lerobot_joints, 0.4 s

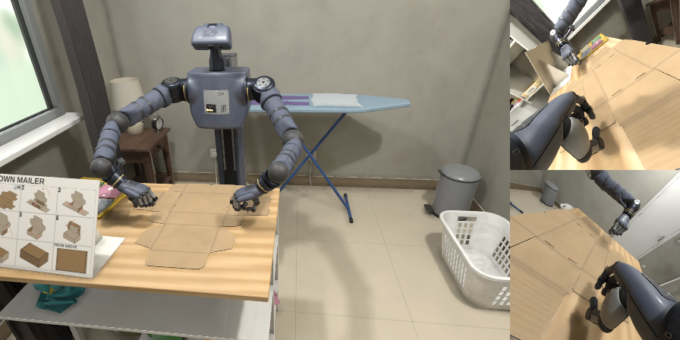R joints 75 33 -86 51 128 -69 -86, 625 -183 44, 0 13 -99, -1 99 13, 7, tips 18 31 106, 18 63 107, 6 43 74, -10 40 66, -21 39 60. L joints 56 28 -41 54 93 -85 -79, 619 196 44, 0 -14 -99, -1 99 -14, 7, tips 18 -32 106, 18 -63 107, 6 -44 75, -10 -40 66, -21 -39 59. Torso joints 621. Base. Camera 1597 385 745, -87 -13 -47, -12 99 -3
{"right_j1.pos": 74.7, "right_j2.pos": 33.3, "right_j3.pos": -85.9, "right_j4.pos": 51.3, "right_j5.pos": 128.4, "right_j6.pos": -69.4, "right_j7.pos": -85.9, "right_grip.pos": 7, "right_thumb_x.pos": 17.5, "right_thumb_y.pos": 31.1, "right_thumb_z.pos": 106.4, "right_index_x.pos": 17.8, "right_index_y.pos": 62.9, "right_index_z.pos": 107.4, "right_middle_x.pos": 6.4, "right_middle_y.pos": 43.4, "right_middle_z.pos": 74.1, "right_ring_x.pos": -10.0, "right_ring_y.pos": 40.2, "right_ring_z.pos": 66.2, "right_little_x.pos": -21.4, "right_little_y.pos": 39.0, "right_little_z.pos": 59.6, "left_j1.pos": 56.5, "left_j2.pos": 28.4, "left_j3.pos": -41.1, "left_j4.pos": 53.8, "left_j5.pos": 92.7, "left_j6.pos": -85.2, "left_j7.pos": -78.6, "left_grip.pos": 7, "left_thumb_x.pos": 17.5, "left_thumb_y.pos": -31.5, "left_thumb_z.pos": 106.1, "left_index_x.pos": 18.2, "left_index_y.pos": -62.8, "left_index_z.pos": 107.3, "left_middle_x.pos": 6.2, "left_middle_y.pos": -43.8, "left_middle_z.pos": 74.6, "left_ring_x.pos": -9.8, "left_ring_y.pos": -40.0, "left_ring_z.pos": 66.1, "left_little_x.pos": -21.5, "left_little_y.pos": -39.0, "left_little_z.pos": 59.5, "t1.pos": 620.9, "forward.pos": 0.0, "left.pos": 0.0, "turn_left.pos": 0.0}

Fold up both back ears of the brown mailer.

{"right_j1.pos": 70.7, "right_j2.pos": 29.3, "right_j3.pos": -87.8, "right_j4.pos": 45.9, "right_j5.pos": 130.2, "right_j6.pos": -66.0, "right_j7.pos": -90.5, "right_grip.pos": 8, "right_thumb_x.pos": 17.4, "right_thumb_y.pos": 30.5, "right_thumb_z.pos": 106.1, "right_index_x.pos": 18.0, "right_index_y.pos": 63.2, "right_index_z.pos": 107.3, "right_middle_x.pos": 6.3, "right_middle_y.pos": 43.7, "right_middle_z.pos": 74.7, "right_ring_x.pos": -10.0, "right_ring_y.pos": 40.5, "right_ring_z.pos": 65.9, "right_little_x.pos": -21.1, "right_little_y.pos": 38.9, "right_little_z.pos": 59.9, "left_j1.pos": 55.0, "left_j2.pos": 24.1, "left_j3.pos": -42.0, "left_j4.pos": 45.7, "left_j5.pos": 91.3, "left_j6.pos": -82.1, "left_j7.pos": -85.3, "left_grip.pos": 7, "left_thumb_x.pos": 17.7, "left_thumb_y.pos": -31.3, "left_thumb_z.pos": 105.6, "left_index_x.pos": 18.1, "left_index_y.pos": -62.9, "left_index_z.pos": 107.2, "left_middle_x.pos": 6.1, "left_middle_y.pos": -43.9, "left_middle_z.pos": 74.4, "left_ring_x.pos": -9.9, "left_ring_y.pos": -40.1, "left_ring_z.pos": 65.8, "left_little_x.pos": -20.9, "left_little_y.pos": -39.1, "left_little_z.pos": 59.8, "t1.pos": 620.2, "forward.pos": 0.0, "left.pos": 0.0, "turn_left.pos": 0.0}
